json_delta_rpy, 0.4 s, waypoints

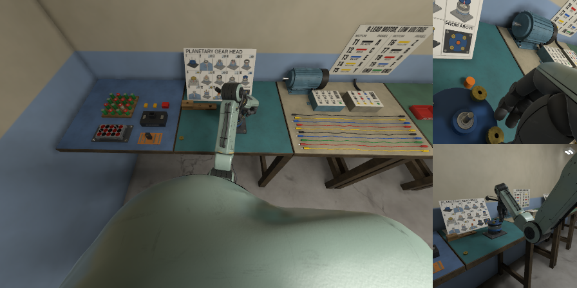R 576 -345 1004, -1 0 -100, 33 -94 -1, 27, tips 11 31 148, 31 77 150, 8 78 150, -13 49 79. Base. Camera 91 -24 1652, 48 -17 -86, -33 -94 0

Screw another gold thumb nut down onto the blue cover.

{"arm": {"position": {"x": 0.4, "y": 14.2, "z": -0.2}, "rotation": {"roll": -0.3, "pitch": -0.1, "yaw": 11.7}, "grip": 0.20, "thumb": {"thumb_x": 10.5, "thumb_y": 5.1, "thumb_z": 0.7}, "index": {"index_x": 0.0, "index_y": 0.7, "index_z": 0.1}, "middle": {"middle_x": 0.1, "middle_y": 0.1, "middle_z": 0.2}, "ring": {"ring_x": 0.0, "ring_y": 0.0, "ring_z": -0.5}}}
